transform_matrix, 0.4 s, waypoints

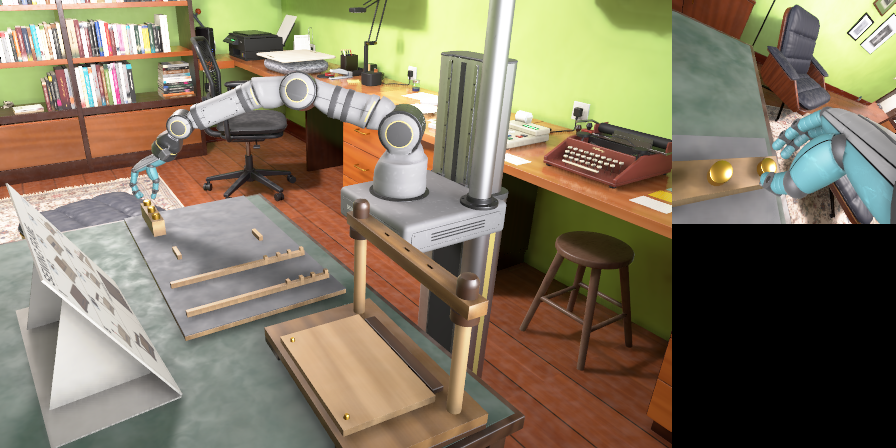R 607 -369 83, 8 9 -99, 74 -67 0, 26, tips 13 20 105, 20 59 106, 6 59 105. Base. Camera 830 1055 620, -44 -79 -42, -87 49 0
matrix: 0.662 0.745 0.084 0.607 0.739 -0.668 0.092 -0.369 0.125 0.001 -0.992 0.083; gripper: 0.026; thumb: 0.013 0.020 0.105; index: 0.020 0.059 0.106; middle: 0.006 0.059 0.105
base: 0.000 0.000 0.000

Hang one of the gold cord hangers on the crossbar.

matrix: 0.668 0.740 0.084 0.607 0.735 -0.673 0.084 -0.368 0.119 0.006 -0.993 0.069; gripper: 0.012; thumb: 0.013 0.027 0.105; index: 0.020 0.051 0.106; middle: 0.006 0.052 0.105
